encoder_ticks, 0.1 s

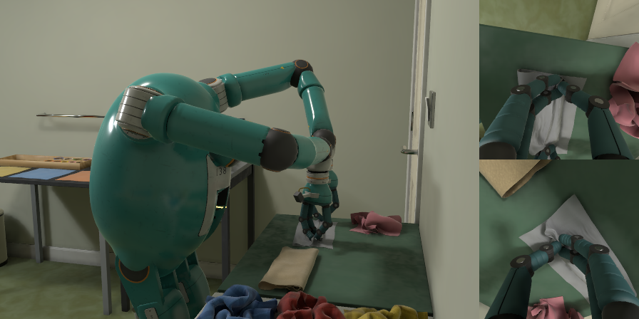R joints 82 21 -79 90 77 -84 -63, 389 45 843, 0 -1 -100, -85 53 0, 0, tips 0 -5 144, 12 7 146, -12 5 145. L joints 102 63 -120 116 -92 49 74, 383 232 842, 1 0 -100, 100 9 1, 0, tips 0 7 145, 12 -6 147, -12 -1 144. Torso joints 488. Base. Camera 572 -1354 1299, -27 95 -17, 96 27 -1
2980,2288,1153,3071,2924,1094,1335,0,0,-5,144,12,7,146,-12,5,145,3208,2767,684,3366,1000,2604,2895,0,0,7,145,12,-6,147,-12,-1,144,488,0,0,2048

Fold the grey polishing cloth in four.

2979,2291,1154,3066,2925,1096,1326,34,0,-28,145,12,26,147,-12,26,147,3205,2763,687,3356,1006,2605,2887,34,0,28,146,12,-26,147,-12,-27,146,488,0,0,2048
